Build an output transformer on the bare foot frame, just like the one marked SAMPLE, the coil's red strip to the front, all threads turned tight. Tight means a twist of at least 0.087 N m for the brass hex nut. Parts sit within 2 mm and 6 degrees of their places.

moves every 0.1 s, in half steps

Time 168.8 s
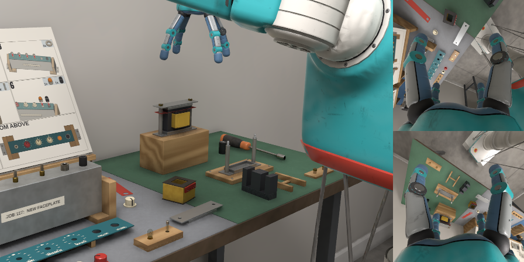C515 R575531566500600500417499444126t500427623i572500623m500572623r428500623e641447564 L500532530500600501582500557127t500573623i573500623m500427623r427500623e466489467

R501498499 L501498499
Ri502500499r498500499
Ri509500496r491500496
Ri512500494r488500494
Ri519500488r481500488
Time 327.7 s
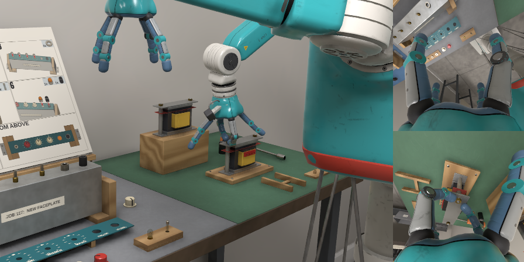C515 R522594589512599512469492595016t500486611i596500608m500515611r408500612e570502609 L472532493499600500548500587127t500573623i573500623m500427623r427500623e470489421

R501498499486386486500
R503498500486384486500t500504500m500496500
R501496501486384486500t500505500m500495500
R501498499489392486500t500505500m500495500
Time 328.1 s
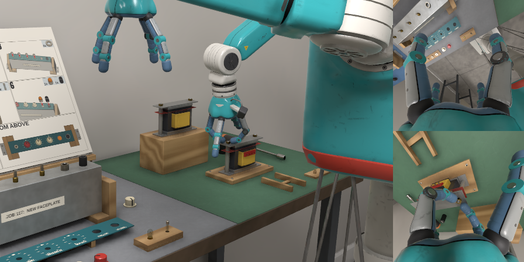C515 R522594589512599512404508526011t500489611i596500608m500513611r408500612e571503609 L472533493499600500548500587127t500573623i573500623m500427623r427500623e470489421

R501498499493434490500t500505500m500495500
R501496499499484499500t500499500m500495500
R500498500504544507500t500501498m500498498
R500500500511592511500t500504497i499500501m500494495r497500497e499498499
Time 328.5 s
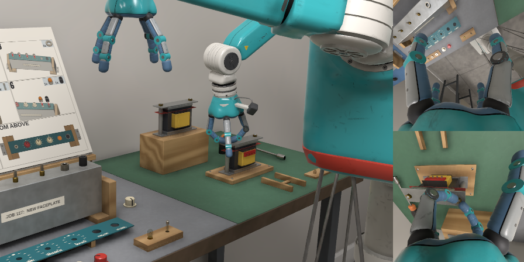C515 R522594589512599513401511503006t500490612i596500608m500510612r408500612e571503609 L472532493499600500549500587127t500573623i573500623m500427623r427500623e470489421

R503498500514612514500t500505497i498500502r498500499
R501498499516616516500i497500503m500495496r499500499
R501500499513616516500i496500503m500494495r500500499e499496499
R500500500513616516500t500505497i495500504m500493495r502500501
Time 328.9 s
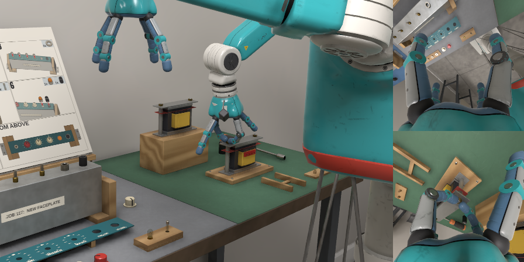C515 R522594589512599512445496583006t500491611i593500611m500510611r408500612e570502609 L472532493499600500549500587127t500573623i573500623m500427623r427500623e470489421

R500498500514616514500i495500504m500492494r505500504
R500498500514616514500t500505497i495500504m500491493
R501500501516616516500t500506497i494500504m500490493r506500504
R501500501516616516500t500506496i494500504m500489492
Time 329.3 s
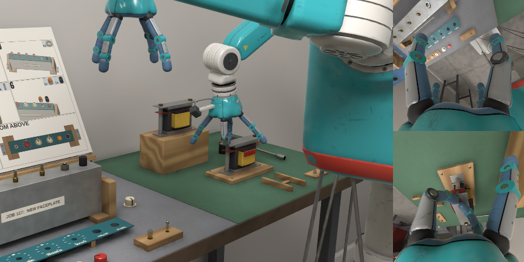C515 R522594589512599512519486597005t500491610i588500615m500510611r412500615e570503609 L472532493499600500549500587127t500573623i573500623m500427623r427500623e470489421

R503500500514616514500i495500503m500489492r504500502e499496499
R503500500514616514500t500507495i494500503m500487490r505500503
R503500500514616514500i495500503r506500503
R503500500514614514500i495500503r506500503
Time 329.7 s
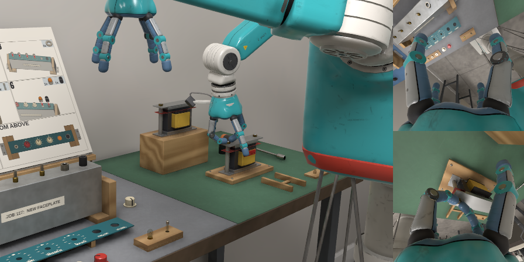C515 R521594589512599512592484535005t500491610i581500619m500510611r419500619e570502608 L472532493499600500548500587127t500573623i573500623m500427623r427500623e470489421

R503500500516614516500i495500502r505500502
R503500497516616516500e499496499
R501500499514616514500
R501500499514616514500
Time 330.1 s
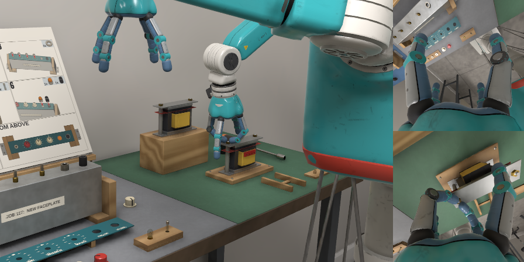C515 R522594589512598512587496450005t500491611i576500621m500510611r423500621e570502608 L472532493499600500548500587127t500573623i573500623m500427623r427500623e470489421

R501500499514616517500
R501500499514614517500e499496499
R501500499514614514500
R500500500514616514500t500506496m500490494r501500501
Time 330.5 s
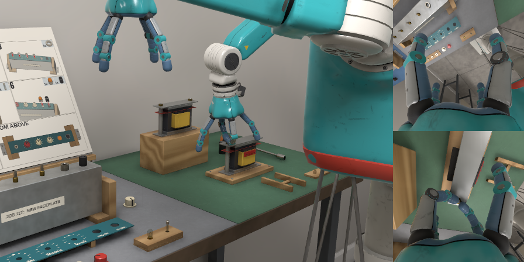C515 R522594589512598513517510402005t500491611i576500621m500509610r424500621e570501608 L472532493499600500548500587127t500573623i573500623m500427623r427500623e470489421

R500500500514616514500t500502498m500497498r501500500
R500500500513608516500t500499500m500501500r500500499
R500500500508568509500t500498499m500502500r499500500
R500498500503524503500t500496500m500504500r499500500
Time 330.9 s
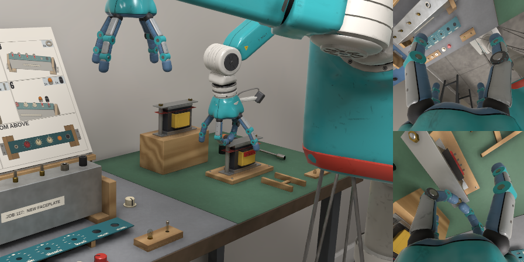C515 R522594589512598513447517417007t500490611i576500621m500510610r424500621e570502608 L472532493499600500548500587127t500573623i573500623m500427623r427500623e470489421

R501498499t500496500m500504500
Rt500497500i506500497r495500497
Rt500498500i513500493m500502501r488500493
Ri513500493r486500492
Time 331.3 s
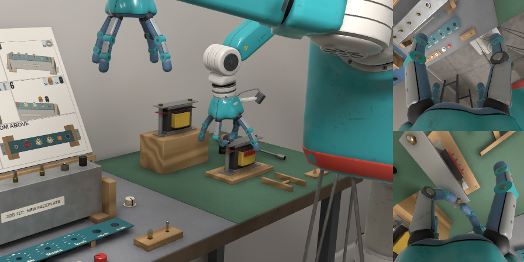C515 R522595589512598513445517418015t500486611i581500619m500514610r419500619e570502608 L472532493499600500549500587127t500573623i573500623m500427623r427500623e470489421

Ri513500491
Rr492500494
R501496499499492499500i507500495r494500495
R501496499494452494500i504500497e499494499
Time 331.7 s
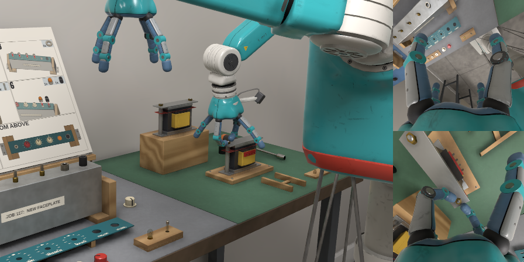C515 R522595589512598512446517417015t500485611i592500611m500514611r408500612e570502608 L472532493499600500549500587127t500573623i573500623m500427623r427500623e470489421

R501498499489408489500
R501498499486388486500
R503498500486386486500i502500498
R501496501486384486500i502500498
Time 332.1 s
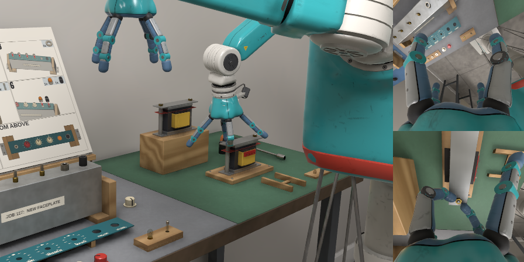C515 R522595589512599512511511401015t500485611i593500611m500514611r404500609e570502608 L472533493499600500548500587127t500573623i573500623m500427623r427500623e470489421

R501496499486384486500
R501498499486384486500e499496499
R503498500486384486500
R501496499486384486500i502500498
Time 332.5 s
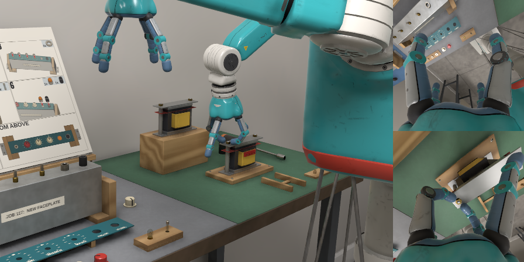C515 R522595589512599512589495455015t500485611i593500612m500514611r404500609e570502608 L472533493499600500549500587127t500573623i573500623m500427623r427500623e470489421

R501498499487386484500
R501498499487386487500
R501496499486384486500i502500498
R503496500486384486500i502500498
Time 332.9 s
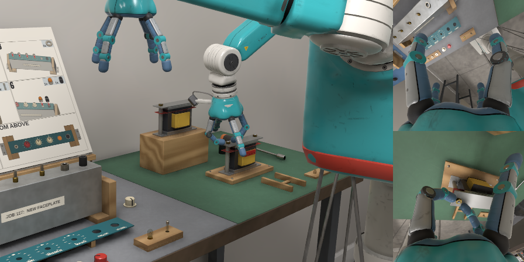C515 R522595589512599512590484541015t500485611i591500613m500514611r404500609e570503609 L472532493499600500548500587127t500573623i573500623m500427623r427500623e470489421

R501498501486384486500i502500498e499496499
R501498499486384486500
R501496499487384484500
R501496499487386484500i504500497
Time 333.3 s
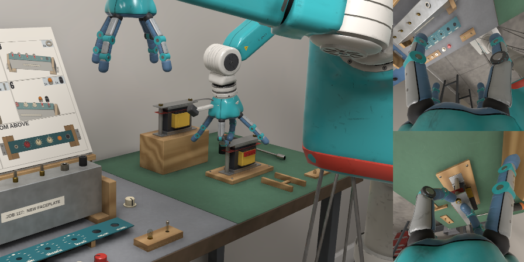C515 R522595589512598513524485596015t500485611i590500614m500514611r404500609e570502608 L472532493499600500549500587127t500573623i573500623m500427623r427500623e470489421

R501498499486386486500
R501498499486384486500
R503498500486384486500i503500497
R501496501487384484500i503500497
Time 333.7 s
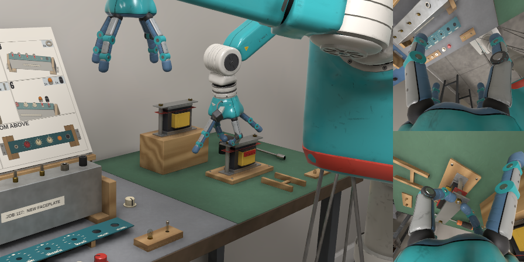C515 R522595589512599512449495586015t500485611i593500611m500514611r404500609e571503609 L472532493499600500548500587127t500573623i573500623m500427623r427500623e470489421

R500496500487384484500t500504500m500496500e499496499
R501498499486384486500m500495500
R501498499486392486500t500505500
R501498499493434490500t500504500m500495500
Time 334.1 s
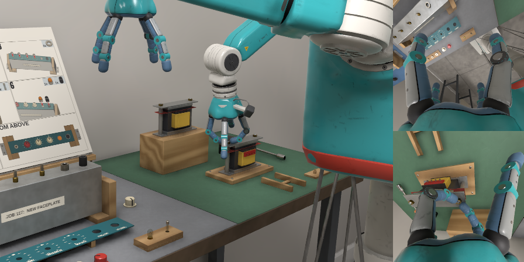C515 R522595589512599512401511507008t500489611i593500612m500511611r404500609e571503609 L472532493499600500548500587127t500573623i573500623m500427623r427500623e470489421

R501496499499486499500t500501500m500495500
R501498499506544506500t500502499m500497498
R503500500511592511500t500503497i502500498m500495495r502500502e499496499
R503500500514612514500i501500499r504500503
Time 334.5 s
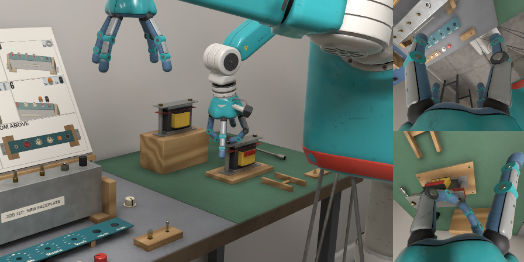C515 R522594589512598513403509522006t500490611i593500612m500509612r404500609e570503609 L472532493499600500548500587127t500573623i573500623m500427623r427500623e470489421

R501498499514616514500t500503498
R501498499513616516500i501500499m500494495r503500502
R501498499514616517500t500504498i501500499m500493495r503500503
R501498499516616516500e499496499
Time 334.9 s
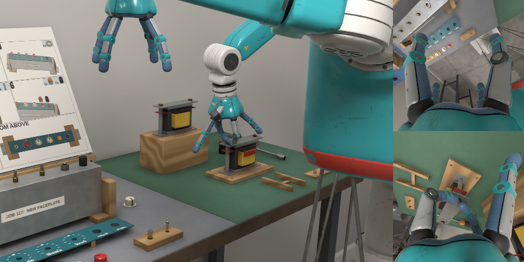C515 R522594589512599512465492593005t500491610i591500613m500510611r408500612e571503609 L472532493499600500549500587127t500573623i573500623m500427623r427500623e470489421

R501498501514616514500t500504498i501500500m500491494r504500503
R501498501513616516500t500505497m500490492r501500501
R501500501513616516500
R503500500514616514500t500506496i498500501m500488491r501500500e499496499
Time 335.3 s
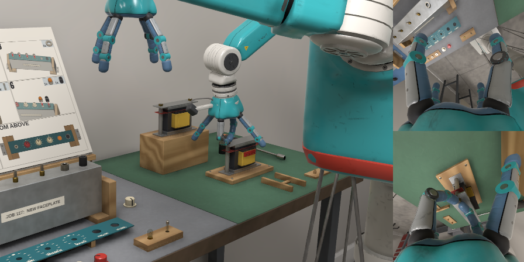C515 R522594589512599512550484585005t500491610i590500613m500510611r410500614e571503609 L472532493499600500549500587127t500573623i573500623m500427623r427500623e470489421

R503500500514616514500i496500503m500487490r501500500
R503500500514614514500
R503500500514614514500t500507496i495500503m500486489r504500503
R503500500514616514500t500508495i497500502m500485488r505500503e499498499
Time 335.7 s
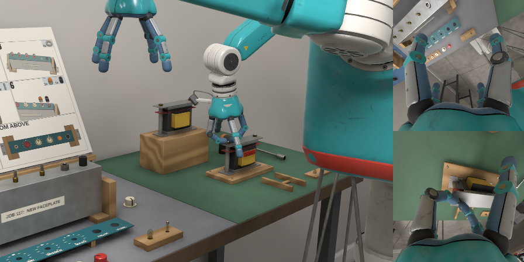C515 R522594589512599512598487514005t500491610i586500616m500510611r412500615e571503609 L472532493499600500548500587127t500573623i573500623m500427623r427500623e470489421

R501500499516616516500
R501500499516616516500t500509494i497500502m500484487r504500502
R501500499514616514500t500510493m500483486r504500502
R501500499513616516500e499496499
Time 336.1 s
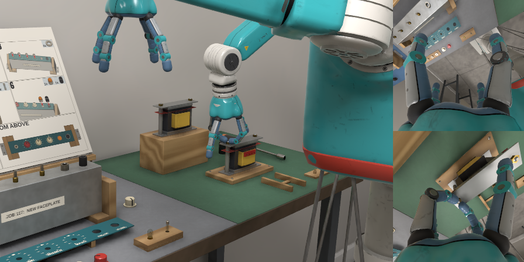C515 R522594589512599513581498441005t500491611i584500618m500509611r417500618e570502608 L472532493499600500549500587127t500573623i573500623m500427623r427500623e470489421

R501500499514616514500t500511491i498500501m500482484r504500502
R500500500514616514500
R500500500514614514500t500509493m500485488
R501500501513614516500t500503498m500495497r499500500
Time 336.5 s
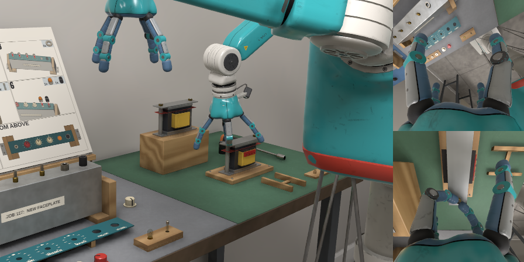C515 R522594589512598512495513401005t500491611i581500619m500509610r421500620e570502608 L472532493499600500548500587127t500573623i573500623m500427623r427500623e470489421

R501500501514608514500t500499500i501500499m500501500r498500499
R501500501508568509500t500498500m500502501e499496499
R501500501503524503500t500496500m500504500
Rt500495500i501500500m500504500
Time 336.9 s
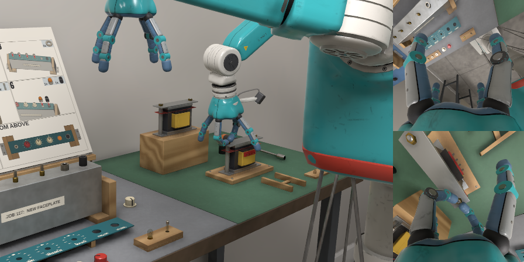C515 R522595589512599512445517418009t500489611i582500619m500511610r420500619e570502608 L472532493499600500548500587127t500573623i573500623m500427623r427500623e470489421

Rt500497500m500504500
hold
Rm500503501
hold
hold
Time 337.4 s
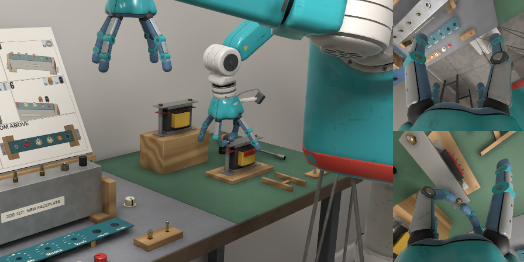C515 R522595589512599512445517418016t500486611i583500619m500515610r419500619e570502608 L472532493499600500548500587127t500573623i573500623m500427623r427500623e470489421

R501498499492452494500
R500498497482406487500m500501501
R501498499482390484500m500500501
R501498499484388484500
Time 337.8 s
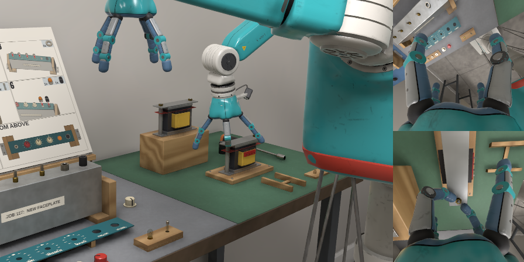C515 R522595589514599510510508401016t500485611i583500619m500515611r419500619e570503608 L472532493499600500548500587127t500573623i573500623m500427623r427500623e470489421

R501498499487386487500
R501498499490386490500
R504498499494386491500e499492499
R504496499499386496500t500504500i514500490m500496500r484500489
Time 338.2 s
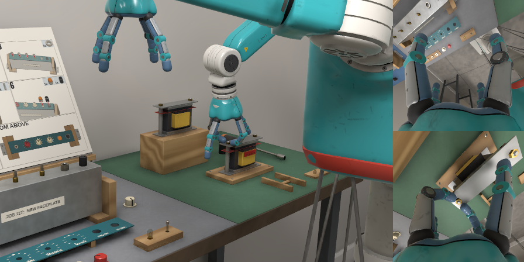C515 R522595589511598515582500443016t500486611i583500619m500515611r419500619e570503608 L472532493499600500548500587127t500573623i573500623m500427623r427500623e470489421

R503498497500386500500t500505500m500495500
R501500499501394501500t500505500m500495500
R503498500501434501500t500505500m500495500
R503498500500476500500t500499500m500499500
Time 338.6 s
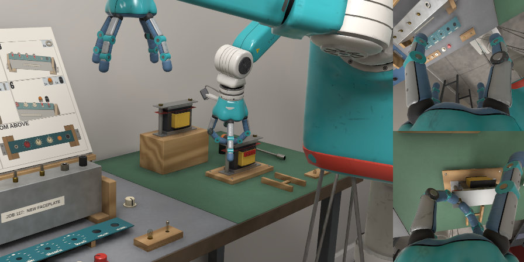C515 R522595589500598519600500500006t500491611i594500611m500510611r404500609e572501610 L472532493499600500548500587127t500573623i573500623m500427623r427500623e470489421

Rt500503497i501500499m500495496r501500501
Rr503500503
Rt500505498i499500500m500494497r504500504
R501498499500502500500
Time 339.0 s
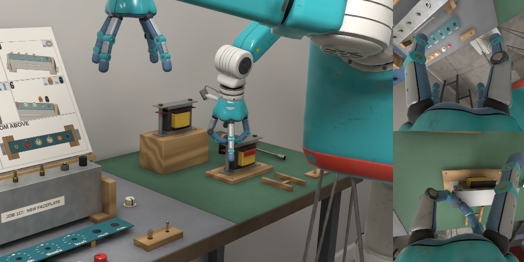C515 R522595589499598519600500502005t500491611i592500612m500510611r407500611e572501610 L472532493499600500549500587127t500573623i573500623m500427623r427500623e470489421

R501498499500508500500m500494497r501500501
R501500499500514500500t500505497i501500499m500493495e492496494
R501500499500522500500m500492495
R501500499500528500500t500505496m500491494r501500501
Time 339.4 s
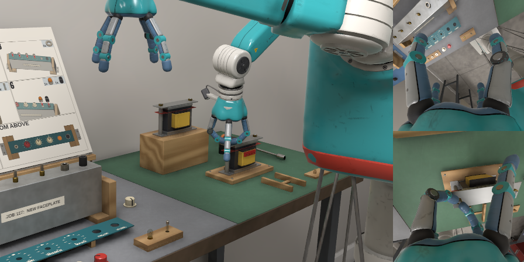C515 R522595589502598519599500489005t500491611i590500614m500510611r407500611e571500609 L472532493499600500548500587127t500573623i573500623m500427623r427500623e470489421

R501500499500534500500
R503500500500540500500t500506495i502500499m500490493r502500501
R503500500500546500500t500507495m500489492
R500500500500550500500
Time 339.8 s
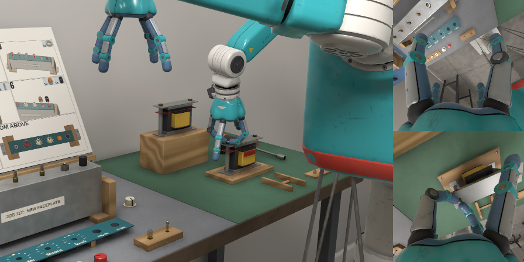C515 R522595589507598518593500463005t500491611i590500614m500510611r409500613e570501609 L472533493499600500548500587127t500573623i573500623m500427623r427500623e470489421

R503500500500552500500t500508494i500500499m500487491r504500503
R503500500500552500500t500509494i499500501m500487490r505500503
R503500500500554500500t500509493i497500502m500486489r505500503
R503500500500554500500t500510493i495500503m500485489r504500503
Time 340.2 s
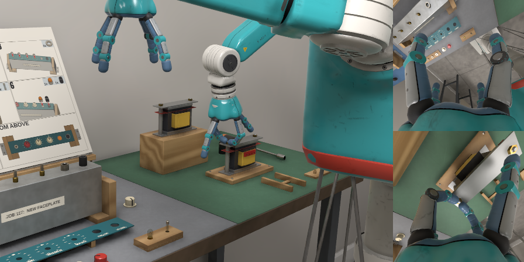C515 R522595589513598513572500430005t500491611i590500614m500510611r414500616e570503608 L472533493499600500548500587127t500573623i573500623m500427623r427500623e470489421

R503500500500552500500t500510492i497500502m500484488r503500502
R503500500500554500500t500511492i496500502m500484487
R503500500500554500500t500511491i496500502m500483486r503500501e497502497 Le500502500
R503500500500554500500
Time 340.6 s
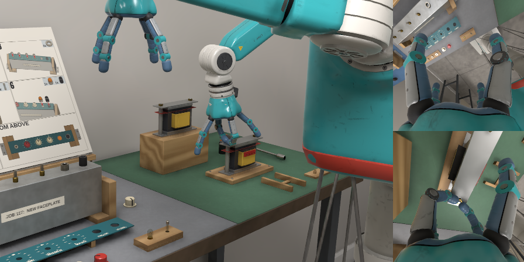C515 R522595589517598506535500406005t500491611i583500618m500510611r418500618e570504608 L472533493499600500549500587127t500573623i573500623m500427623r427500623e470489421

R503500500500554500500t500512490i497500502m500481485r502500501
R503500500500550500500t500510493m500485489
R504500499500532500500t500504498i501500500m500494497r500500501
Rt500499500m500500499r499500500
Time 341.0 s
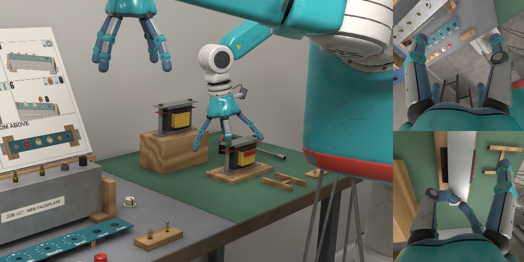C515 R521595589518598501506500400006t500491612i583500618m500510612r418500619e570505609 L472532493499600500549500587127t500573623i573500623m500427623r427500623e470489421

Rt500498499i501500499m500502499
Rt500496499m500504499
Rt500495500m500505500
Rt500495501i507500496m500505501r493500495
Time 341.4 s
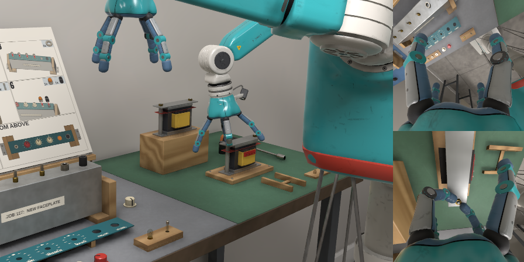C515 R522595589519598501506500400012t500487610i583500618m500513610r418500619e570505609 L472532493499600500548500587127t500573623i573500623m500427623r427500623e470489421

Rt500495501i509500494m500505501r490500493
R500498500i509500493m500504501r489500492
Rt500497501i507500494
Rr495500496
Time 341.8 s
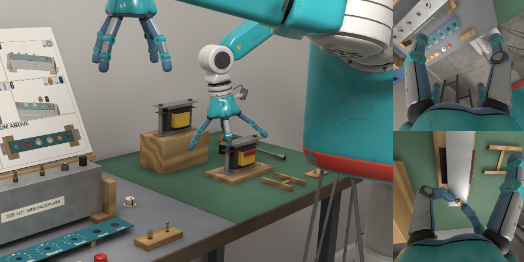C515 R522595589519598501506500400020t500483611i592500611m500516611r407500611e570505609 L472532493499600500548500587127t500573623i573500623m500427623r427500623e470489421

Ri504500497r497500497
Rt500502499i501500500m500497498r499500500
Rt500505497i497500503m500493496r504500503
Rt500507497i495500504m500490495r505500504
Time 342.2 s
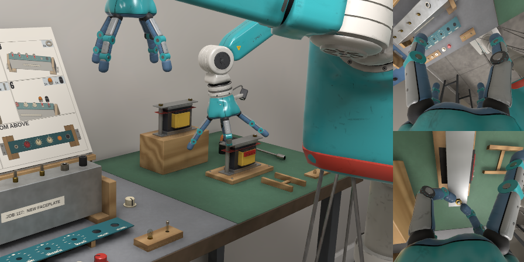C515 R522595589519598501506500400013t500486609i594500610m500513608r407500611e570505609 L472532493499600500548500587127t500573623i573500623m500427623r427500623e470489421

Rt500505498i495500504m500493497r505500504
Rt500497503i503500497m500505504r496500497
Rt500495503m500507504
hold
